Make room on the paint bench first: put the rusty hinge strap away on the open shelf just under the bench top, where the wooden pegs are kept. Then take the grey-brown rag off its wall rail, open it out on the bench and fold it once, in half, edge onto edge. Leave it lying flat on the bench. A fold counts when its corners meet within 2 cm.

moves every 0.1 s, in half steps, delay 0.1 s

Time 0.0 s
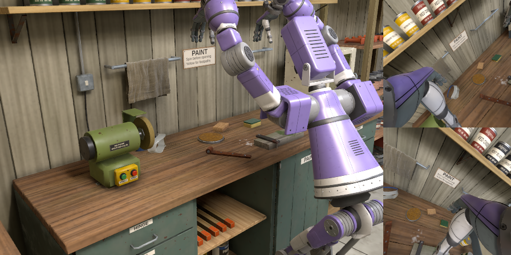C518 R583535687500600500456500590096t515488623i521606624m504606625r487607622e650535676 L515528627500600500544500410096t515512623i521394624m504394625r487393622e541540566

hold
Lm500502500
Li498500500m500519499r500511501
Li496500500m500544485r500542494
Li495500500m502556462r502564467
Li496500500m502543456r503553448
Lm502519467r503526454
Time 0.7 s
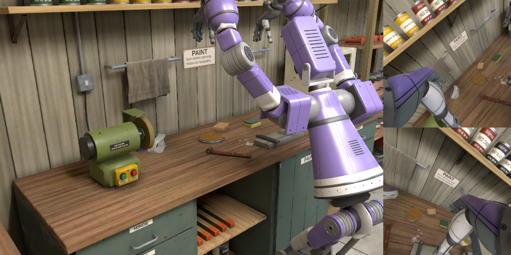C518 R583535687500600500456500590096t515488623i521606624m504606625r487607622e650535676 L515528627500600500544500410077t515512623i517395624m505446601r488448605e541540566

Lm501505486r501503475
Lm500502493r500500491
Li500503501m500500495r500500496
L500498500t500494501i500511501r500500498
L500496500t500489502i500516500
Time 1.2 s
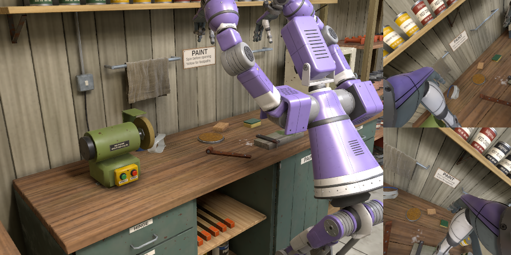C518 R583535687500600500456500590096t515488623i521606624m504606625r487607622e650535676 L515528627500600500544500410071t515512623i515396624m506457575r490460567e541540566

L500496500t500488501i500514496
Lt500489499i500512488
Lt500490494i501512484
Lt500489487i501509487
Lt500488484i500503493
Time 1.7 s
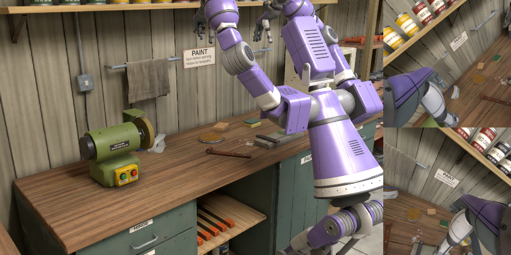C518 R583535687500600500456500590096t515488623i521606624m504606625r487607622e650535676 L515528627500600500544500410040t515494622i516421611m506456574r490460566e541540567

Lt500492489i500502498
Lt499495498i500505498r500500499
L507524513500504500500t500499498i500501500r499500500
L514562532498512498500t500498499i500502500r500500499
L519590543496516499500t501493497i501505499m500500497r500500498
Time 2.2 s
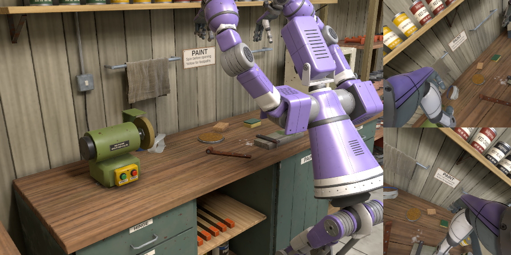C518 R583535687500600500456500590096t515488623i521606624m504606625r487607622e650535676 L516531629500600500542500409028t515484609i516425607m506456574r490460566e540541566

L519600545498518498500t501500499i500499500m500501500r501500500
L521600545498518498500t501501499m500500501r500500501
L523598542498520498500t500503499m500500502
L523598542500520498500
L520600541500520498500
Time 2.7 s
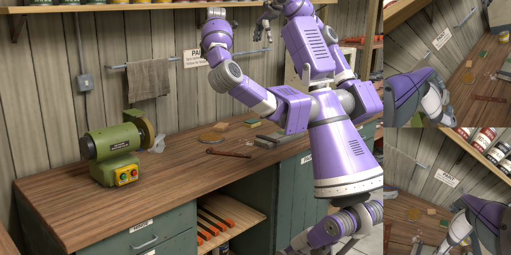C518 R583535687500600500456500590096t515488623i521606624m504606625r487607622e650535676 L521557641500600496526496404027t516482607i516424607m506456574r490460566e530554562

L518602541500520498500
L520600539500520498500
L520602537500520498500
L522602536500520500500
L519602535500520500500
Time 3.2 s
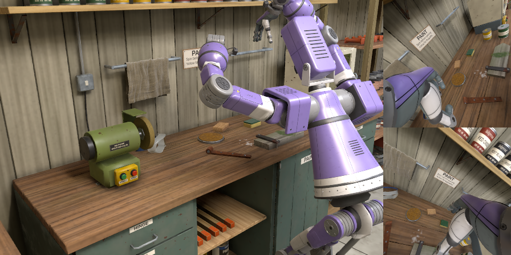C518 R583535687500600500456500590096t515488623i521606624m504606625r487607622e650535676 L527584651501600496508495400027t516483606i516424607m506456574r490460566e522567563

L519604535500520500500
L519606533502520500500
L519606533502522500500
L518602531502522500500
L518602529502520500500
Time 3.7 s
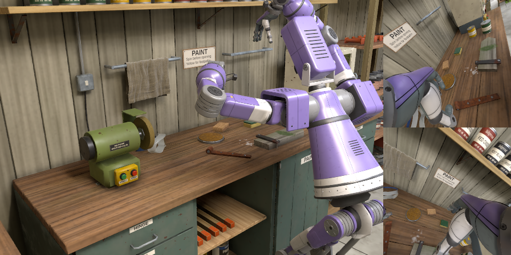C518 R583535687500600500456500590096t515488623i521606624m504606625r487607622e650535676 L532611660500600496489496401027t516483606i516424607m506456574r490460566e517576566

L520606527504522499500
L518604527504522499500
L515606526504522499500
L515604526504522499500
L512588520504518499500
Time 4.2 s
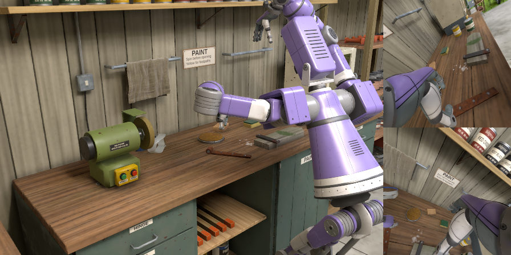C518 R583535687500600500456500590096t515488623i521606624m504606625r487607622e650535676 L537639667500600498470498405027t516483606i516424607m506456574r490460566e514578573

L509566515504512499500
L504536507504506499500
L501514504
hold
L500500500
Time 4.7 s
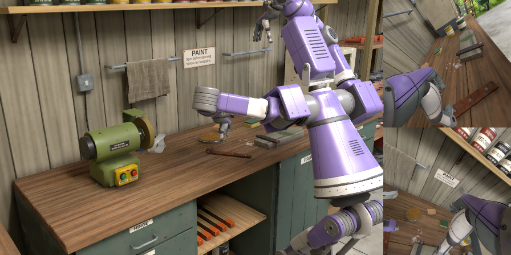C518 R583535687500600500456500590096t515488623i521606624m504606625r487607622e650535676 L538651670500600500462500407027t516483606i516424607m506456574r490460566e513578580

hold
hold
L498514498
L495540497500498500500
L493556495
L493562495500498500500
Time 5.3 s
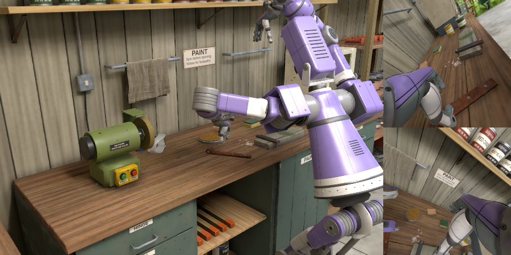C518 R583535687500600500456500590096t515488623i521606624m504606625r487607622e650535676 L538656669500600500463500407027t516483606i516424607m506456574r490460566e513579581

L495558495500498500500
L497552495
L500542498500498500500
L500538498
L500530500
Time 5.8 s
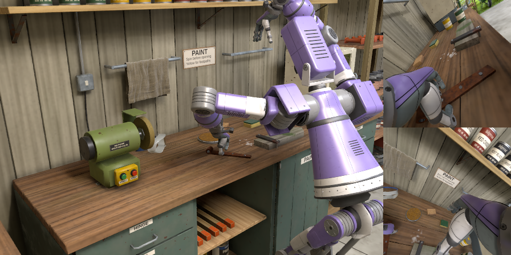C518 R583535687500600500456500590096t515488623i521606624m504606625r487607622e650535676 L537670668500600500465500407027t516483606i516424607m506456574r490460566e512581586

L500526498
L500518500
hold
Li500499501
hold
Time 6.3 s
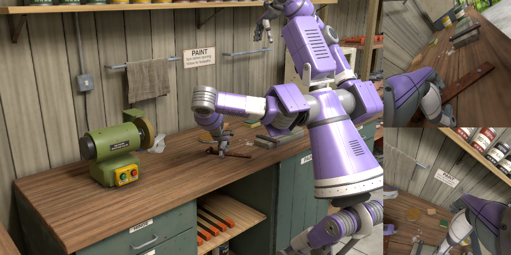C518 R583535686500600500456500590096t515488623i521606624m504606625r487607622e650535676 L537672668500600500465500406027t515482606i516424607m506456574r490460566e511581589

Lt501500500
Lt501495500i500504501
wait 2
Li500504501
Li500504501
Li500504501
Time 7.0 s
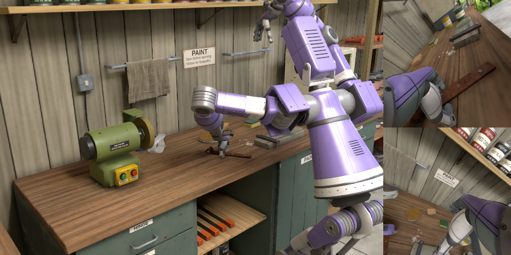C518 R583535687500600500456500590096t515488623i521606624m504606625r487607622e650535676 L537673669500600501465501406023t516480606i517427607m506456574r490460566e511581589

Lt501497501i500504501
Lt501497501i500504501
Lt501496501
Lt501496501i499499501
Lt501496501
hold
Lt501496502
hold
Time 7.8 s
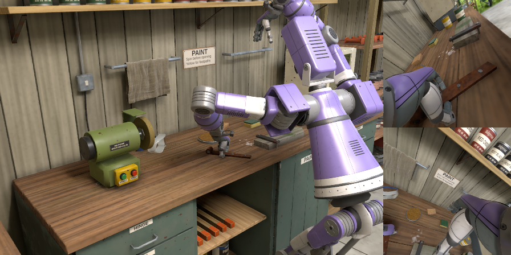C518 R583535686500600500456500590096t515488623i521606624m504606625r487607622e650535676 L537673668500600500465500406017t516476605i517430606m506456574r490460566e511581589

hold
hold
Lt502496501i500499502
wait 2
Lt501499501i500501501
Lt501494499i501505499m500500497r500500497
Lt501490498i501509498
Li501509498m500500497r500500497
Lt501489498i501510498m500500497r500500497
Lt502489498m500500497
Lm500500497r500500497
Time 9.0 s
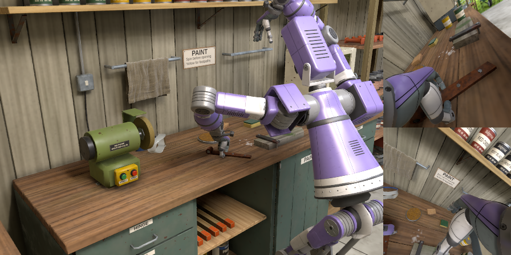C518 R583535686500600500456500590096t515488623i521606624m504606625r487607622e650535676 L537673669500600501465501406015t516474605i517431606m506456571r490460562e511581589

Lm500500497r500499497
L497504496
L497490495m500500497r500499497
L498468480504502499500
L502446461512506498500t501488495i502512495m500500497r500499498
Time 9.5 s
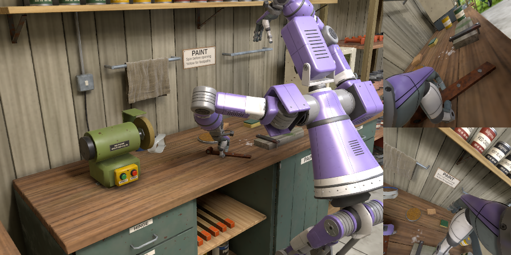C518 R583535687500600500456500590096t515488623i521606624m504606625r487607622e650535676 L537672668500600500465500407015t517473606i517431607m506456566r490459558e511581588

L508450447515510495500
L512470447515514493500e535656369
L513484451515514493500m500499499r500499499e554666393
L510490447515512493500e566632411
L515494430517514493500e585608414
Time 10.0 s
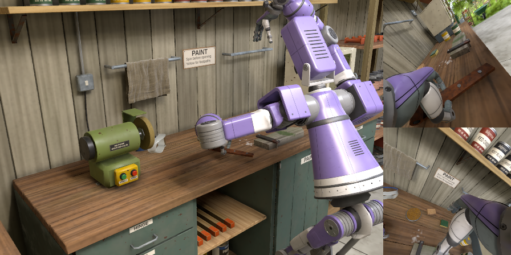C518 R583535687500600500456500590096t515488623i521606624m504606625r487607622e650535676 L539663657505599512457513411015t517474607i517432608m506456563r490457556e519610557

L518500405521516492500e613600404
L524504393521514492500e630582405
L529504390517510495500e632550415
L536502393514508497500e630526425
L538502395510506500500e632510435
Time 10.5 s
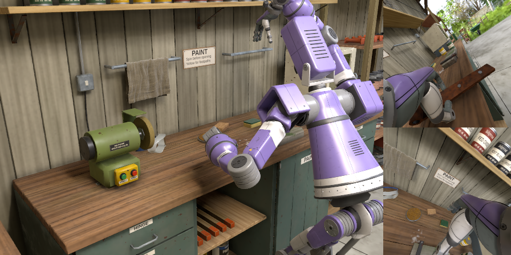C518 R583535687500600500456500590096t515488623i521606624m504606625r487607622e650535676 L543663637513595527449530419015t517474607i517432608m506455563r490457556e547632535

L540502396508504500500e632496445
L541502398506502501500e632486455
L545506399505500503500e636476465
L548514405505498503500e634470477
L552536424503498504500e614468489
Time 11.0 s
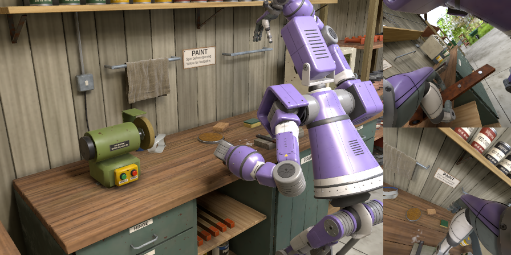C518 R583535687500600500456500590096t515488623i521606624m504606625r487607622e650535676 L555664608512592536447537424015t517474607i517432607m506455563r490457556e583632522

L554560444500498502500e593472498
L546578483498498500500e554492504
L534584518496498499500e496496499
L525586544494498499500e458502494
L518580551493498497500e454526505
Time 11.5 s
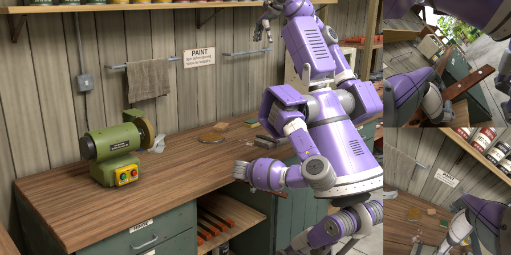C518 R583535687500600500456500590096t515488623i521606624m504606625r487607622e650535676 L567681599510592538448537423015t517474607i517432607m506455563r490457556e602628521

L510554541496498499500
L504518518
hold
hold
hold
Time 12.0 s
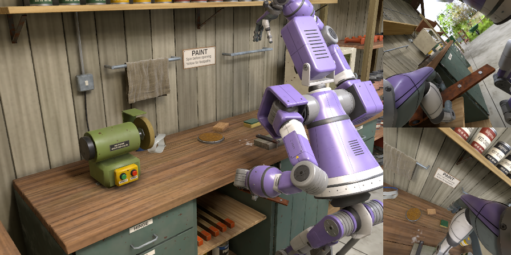C518 R583535687500600500456500590096t515488623i521606624m504606625r487607622e650535676 L570693607510593535449535421015t517474607i517432607m506455563r490457556e596632522

hold
R500504502 L500502500
R498518502e499516504 L500514498498500498500e496508499
R497536505498500500500e497534507 L502530498e494520499
R496556509498500498500e497550515 L502544498e496530501
R495566515496500499500e496556523 L500548500e498536502
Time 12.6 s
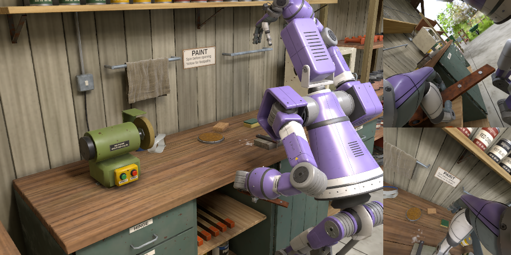C518 R583538687500600500456500590096t515488623i521606624m504606625r487607622e650539677 L570695607510594534450534421015t517474607i517432607m506455563r490457556e595634522

R492568520493500497500e494556524 L498548500e499538504
R491558518e491550516 L498540502e499536504
R494540509498500498500e490540502 L498526502e500528500
L500510502500500502500
hold
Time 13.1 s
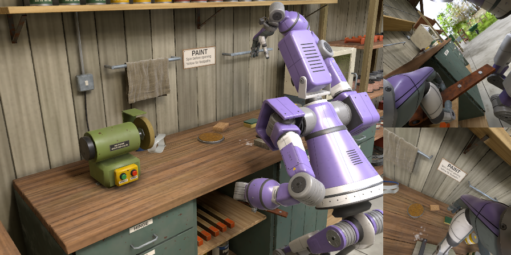C518 R581555691502600496456505590096t515488623i521606624m504606625r487607622e649552681 L569708607510594534450534421015t517474607i517432607m506455563r490457556e595644523

hold
Lt499487495
hold
L502508508502498500500
L509536537504496501500
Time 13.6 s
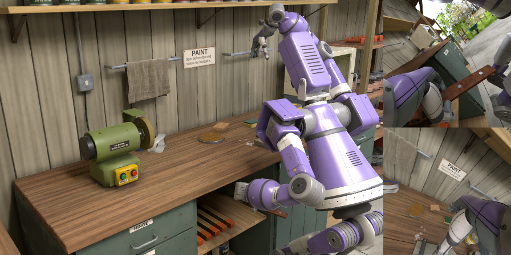C518 R581555691502600496456505590096t515488623i521606624m504606625r487607622e649552681 L570708607510594534449534421015t516474607i517432608m506455563r490457556e595644523

L515564564505492503500
L516574578505490503500
L516574580505490503500
L514570581505490503500e482560544
L510570582503490504500
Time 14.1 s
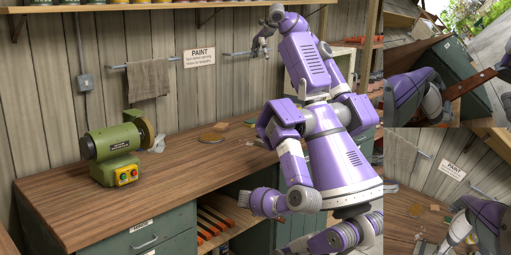C518 R581555691502600496456505590096t515488623i521606624m504606625r487607622e649552681 L572723623506592538454536419015t515474607i517432608m506455563r490457556e596659532

L505570585499490504500e483562556
L503568587498488502500e478560562
L497564588496488503500e472554565
L490560592493486504500e468552574
L480554594486486503500e472552583
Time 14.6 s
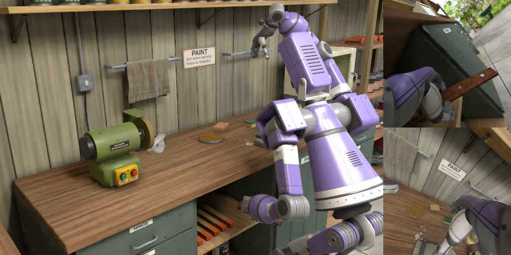C518 R581555691502600496456505590096t515488623i521606624m504606625r487607622e649552681 L574742645500592538461535415015t515474607i517432608m506455563r490457556e590675547

L470546596482486500500e467548590
L458532596475484497500e456542598
R500500500 L445524594471482496500e452536607
L439526592468482494500e448526616
L445526580472484493500e454516609
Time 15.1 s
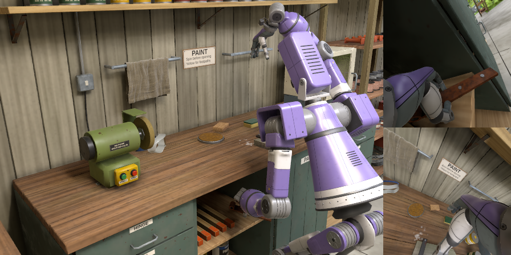C518 R581555691502600496456505590096t515488623i521606624m504606625r487607622e649552681 L564754670496598520474518405015t515474607i517432608m506455563r490457556e579687572

L463514550t502487494e473506569
L491502514496496499500e494502522
L502496498
hold
L498502502500500500500
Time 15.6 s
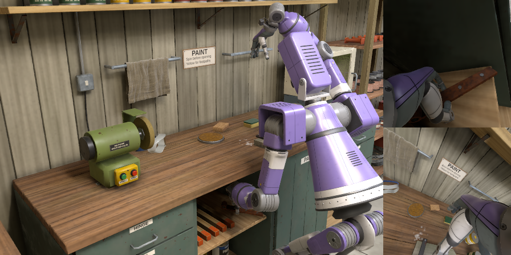C518 R581555691502600496456505590096t515488623i521606624m504606625r487607622e649552681 L557758680498600507481507402015t516474607i517432608m506455563r490457556e573689587

L492512512496498499500
L486520521493496497500e478498535
L484522522493494497500e470496534
L487524517494496499500
L492522512496498499500
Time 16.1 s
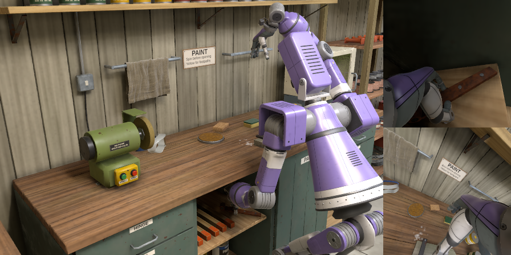C518 R581555691502600496456505590096t515488623i521606624m504606625r487607622e649552681 L554762683500600503484503401015t516474607i517432608m506455563r490457556e569689593

L494520509498498498500
L495520505498498498500
L499516504
L500508502
hold
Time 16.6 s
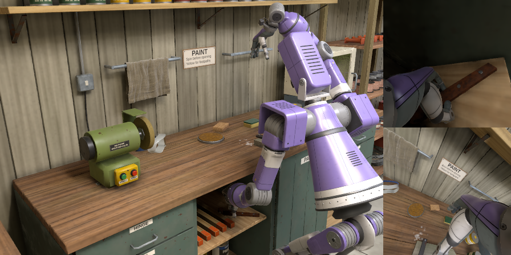C518 R581555691502600496456505590096t515488623i521606624m504606625r487607622e649552681 L553768686501600501486501401015t516474606i517432608m506455563r490457556e568688599

hold
L500506498t502489496i502511496
Lt501495498i501505498
Lt500500501i500500501
Lt500501500i500499500
Lt499502500i499498500
Lt499503500i499497500
Lt499505501i499495500
Lt500507502i499493501m500501505r500502504
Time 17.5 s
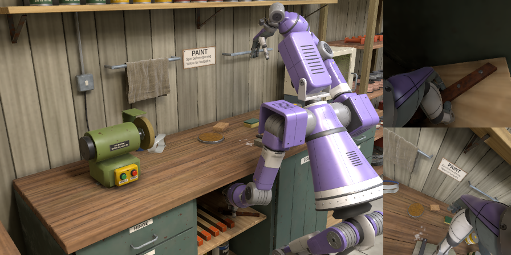C518 R581555691502600496456505590096t515488623i521606624m504606625r487607622e649552681 L553768686501600501486501401018t515475606i517430607m506455563r490457556e568688599

Lt501507501i499493501m500500506r500503506
Lt501507500i499494501m500500506r500503507
Lm500500506r500501506
Lt501504500m500501505r500500505
Lt501501500i500500501m500501504
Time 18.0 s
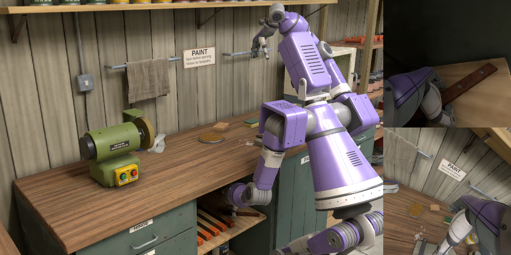C518 R581555691502600496456505590096t515488623i521606624m504606625r487607622e649552681 L553768686501600501486501401028t516482606i516423607m506456570r490460563e568688599

Lt501496499i501504499m500500501r500500501
Lt501493499i501508498m500500497r500500497
L501504496t500491499i501509498
L501490494t500502501i499499501m500501500r500500499
L502470489502498502500m500500503r500500503
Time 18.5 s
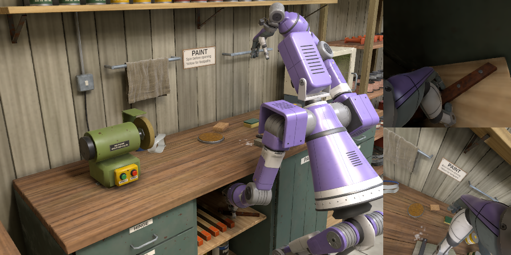C518 R581555691502600496456505590096t515488623i521606624m504606625r487607622e649552681 L553768686501600501485501401019t516477606i517429606m506456571r490460563e568688599

L504452467507492505500i499494502
L506460460509492504500t500502500i500498500
L503480475m500500501
hold
hold
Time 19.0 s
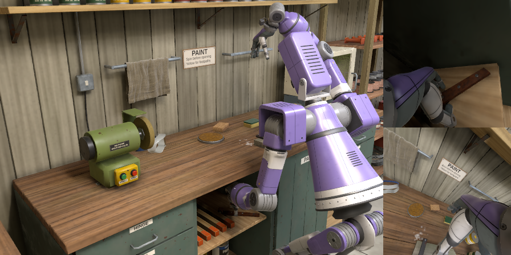C518 R581555691502600496456505590096t515488623i521606624m504606625r487607622e649552681 L554760680498600505489505401026t516481607i516425607m506456574r490460566e571689587

hold
hold
L502480461510494510500
L507458421520490518500
L510446396525488524500
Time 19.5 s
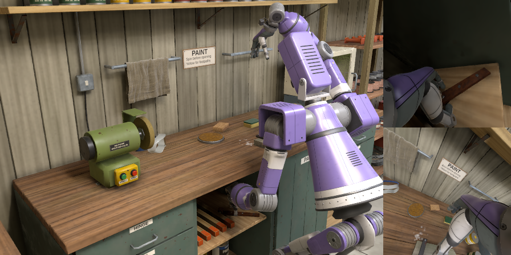C518 R581555691502600496456505590096t515488623i521606624m504606625r487607622e649552681 L553758678496600507491507401026t516481606i516425607m506457574r490460566e572689584

L507444403525486526500
L507444401526486527500
L506444405524486528500
L506444405522486526500
L506442405522486528500
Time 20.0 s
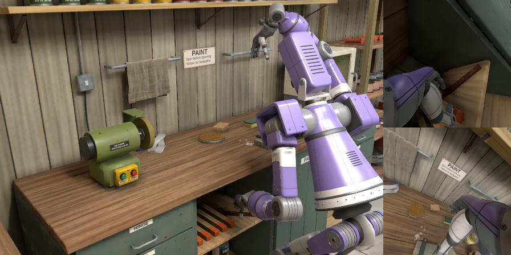C518 R581555691502600496456505590096t515488623i521606624m504606625r487607622e649552681 L555744653472592527498528404026t516481606i516425607m506457574r490460566e589678552

L506442409522486528500
L506440409522486528500
L504436409522486530500
L501436414522486530500e542424453
L501432414520486531500e533426461
